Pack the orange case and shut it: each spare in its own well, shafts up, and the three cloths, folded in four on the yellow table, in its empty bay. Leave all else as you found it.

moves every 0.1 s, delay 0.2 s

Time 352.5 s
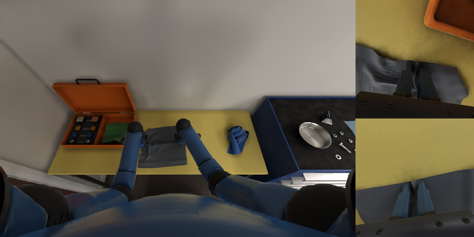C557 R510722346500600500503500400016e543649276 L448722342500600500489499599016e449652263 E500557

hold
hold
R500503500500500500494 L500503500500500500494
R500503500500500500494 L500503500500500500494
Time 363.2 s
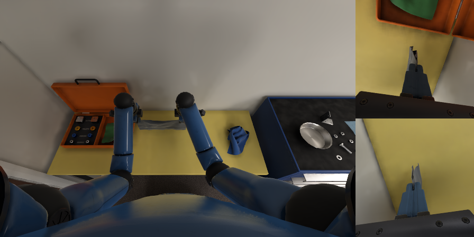C558 R510678363500598520501520402003e541646282 L446678362500598520499480598002e448649275 E500557

hold
hold
hold
hold
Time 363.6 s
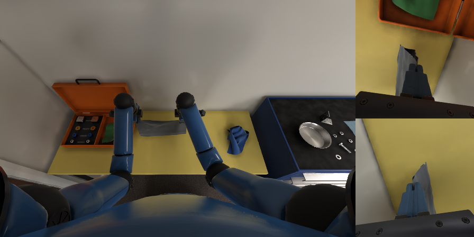C557 R510678363500598520502520402003e541646282 L446678363500598520499480598002e448649276 E500557

hold
hold
hold
hold
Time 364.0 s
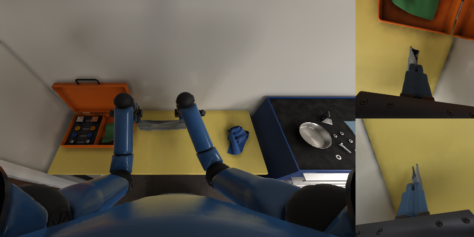C557 R510678363500598520502520402003e541646282 L446678363500598520499480598002e448649276 E500557

hold
hold
hold
hold
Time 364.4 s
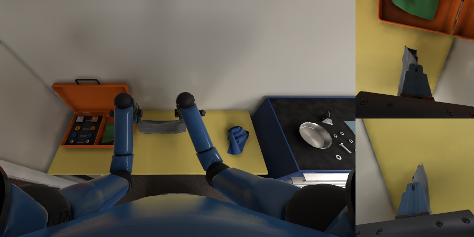C557 R510678363500598520502520402003e541646282 L446678362500598520499480598002e448649276 E500557

hold
hold
hold
hold
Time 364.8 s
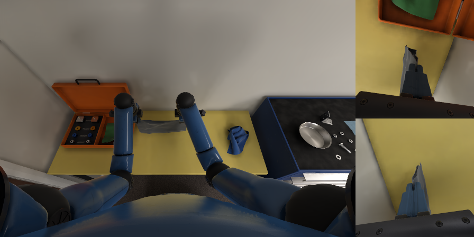C557 R510678363500598520502520402003e541646282 L446678363500598520499480598002e448649276 E500557

hold
hold
hold
hold
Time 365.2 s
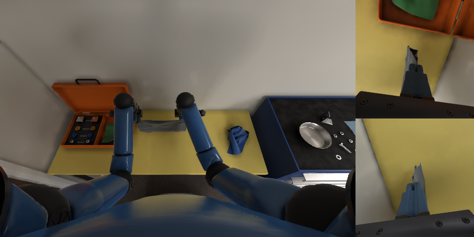C557 R510678363500598520502520402003e541646282 L446678363500598520499480598002e448649276 E500557

R500505497501500500500 L500505497
R500511493 L500511493501500500500
R500516490502500500500 L499516490502500500500
R500518488503500500500 L499518488503500500500
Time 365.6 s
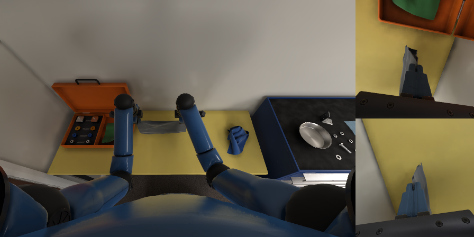C557 R510680362500598520501520402003e541646281 L446680362500598520499480598002e448649275 E500557

R501520486503501500500 L500519487503500500500
R501519486503501501500 L500519486503500500500
R501519486503500501500 L500519486504500500500
R500518486504500500500 L500518486505500500500
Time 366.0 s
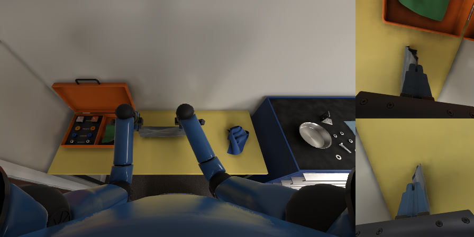C557 R510688357500597524501524403003e544649274 L446688357500597524499476597002e448652267 E500557

R500517485505500500500 L500517485505500500500
R500517484506500500500 L499517484505500500500
R500517484506500500500 L500516484506500500500
R500516484505499500500 L500516484506500500500
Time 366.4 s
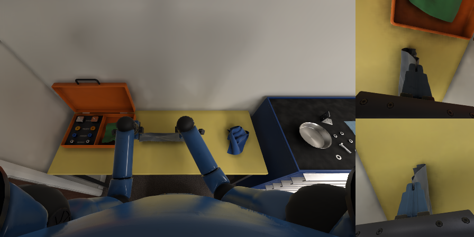C557 R510696351499595531500531405003e548652264 L446696350500595530499470595002e448653255 E500557

R501516484505500500500 L500517484506500501500
R500517484505500500500 L500517484505500501500
R500517484505500500500 L501516483505500500500
R500516483506500500500 L500516483506500500500
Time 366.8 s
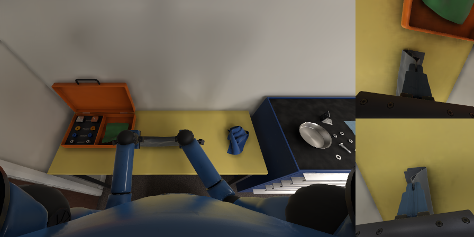C557 R510703345500593537501537407003e553653255 L446703344500593538499462593002e449653242 E500557

R500516483506500500500 L500516484506500500500
R500515484505500501500 L500516484505500500500
R500513485505500501500 L500514485505500500500
R500511487505500500500 L500511487505500500500
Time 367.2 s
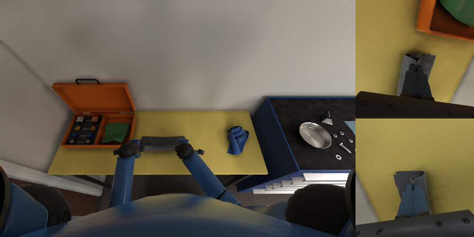C557 R510711336500589546501546411003e558654247 L446711336499589546499454589002e449652231 E500557

R500510488505500500500 L500509488505500500500
R500509488505500500500 L500508488506500500500
R500507489504499500500 L500507488505500500500
R500506490504499500500 L500506490504500500500
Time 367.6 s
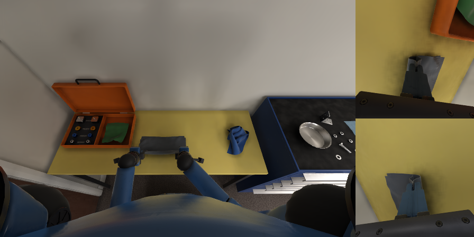C557 R510716331499585552500552415003e563653241 L446716331499586551499449586002e450650222 E500557

L500503495
R500501499 L500501498
hold
L500500501
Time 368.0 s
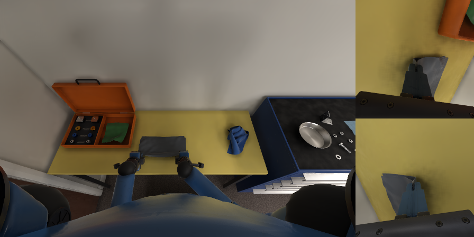C557 R510718328499582557501557418003e566653239 L446718327499583556499444583002e450648217 E500557

hold
hold
hold
R501500500500500500513 L500500500500500500514
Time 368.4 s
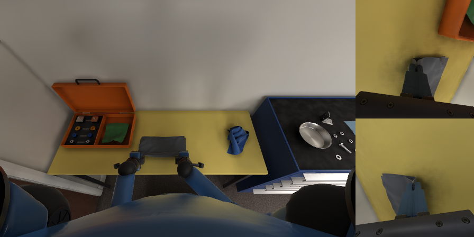C557 R510718327499582557501557418003e566653239 L446718326499583556499444583002e450648216 E500557

hold
R500500500
hold
L500499500
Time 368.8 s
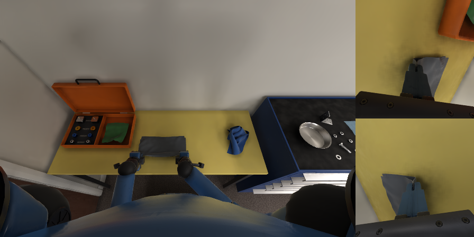C557 R511718327499582557501557418010e566653239 L446718326499583556499444583002e450648217 E500557

hold
hold
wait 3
R500495496499501500500 L500495496
R500490492498501500504 L500491493499500500504
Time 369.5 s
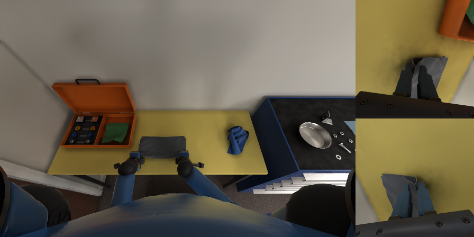C557 R510718327499582557501557418016e566653239 L446718327499583556499444583016e450648217 E500557

R500488490498500500500 L500489491498500500500
R500487491498500500506 L500488490497500500506
R501488492497500500500 L501488492497500500500
R502490494496500501500 L501490495497499499505
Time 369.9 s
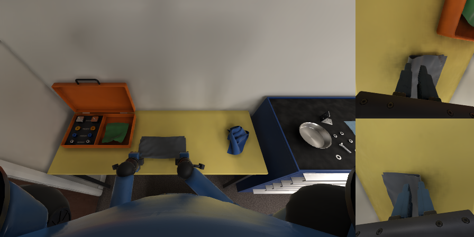C557 R511714324499584554501554416018e568652238 L446714323499584554499446584020e451647214 E500557

R503491497495502502500 L501492498495496497500
R504491500493503503505 L501492500493493495506
R505492502491504504500 L502492503492491494500
R506492503490504505503 L502493505491490493506
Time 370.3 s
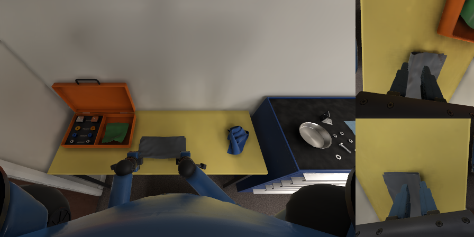C557 R512710322498587548498548413027e568652236 L446710322500587549494451587033e450647213 E500557

R506492503490504506500 L502493505490490493500
R506492504490504505503 L503492506490491493506
R507491504489504505500 L503492506490491493500
R507491503489504505503 L503492505490490493506
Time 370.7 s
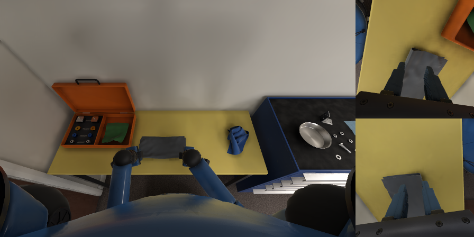C557 R514706323494593535489534407033e565653237 L447707323503593537476465591045e450650221 E500557

R506491503490505505500 L503492505490490493500
R506491503490505505500 L503492506491490493505
R507491504489504505500 L503492506491490493500
R507492503490504505504 L504493505490490494505
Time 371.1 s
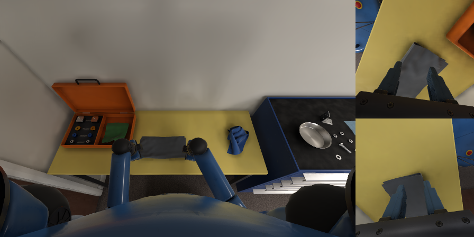C557 R517703324489597522482520404036e560653241 L448704325508597525461480590051e450652231 E500557

R508493503492504504500 L506494506491489495500
R509494503493504502500 L508495506493488496504
R511496503496504500500 L511497506495487498500
R513498503498505499500 L513499507497486500503
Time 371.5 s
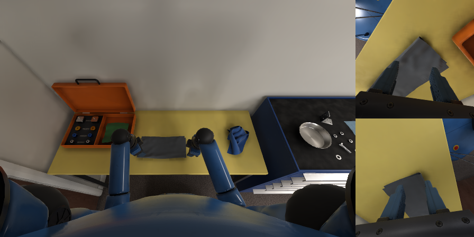C557 R520699326482598507474502403040e557654246 L451700328515598512444498583065e449653241 E500557

R513498502499505499500 L514500507498485502500
R513498502500505498503 L514500507497485502504
R514499503500504498500 L515500507497486501500
R514499503499504499500 L514501508498486501503
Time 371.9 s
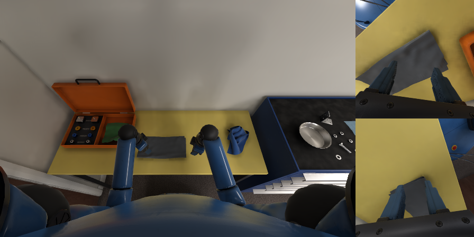C557 R526698327483598505467500406040e557654248 L457700332511599510427501568072e449654246 E500557

R513498503499505499500 L514501507497485501500
R513498503500505498500 L515500507497485501504
R513499502500504498500 L515500507497485501500
R514499502499504498500 L515500506497485502503
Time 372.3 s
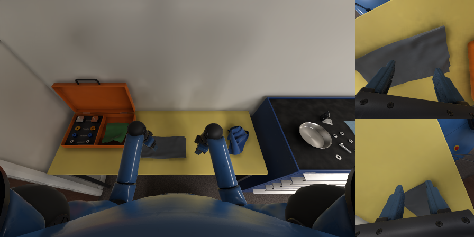C557 R532697328485599506460499408043e556654248 L463700335507599508413503549079e449654251 E500557

R514498503499505498500 L514500507498485502500
R513498503499505499500 L515501507498485501504
R513499502499504499500 L515501507497485501500
R513499502500504498503 L514500507497486501500
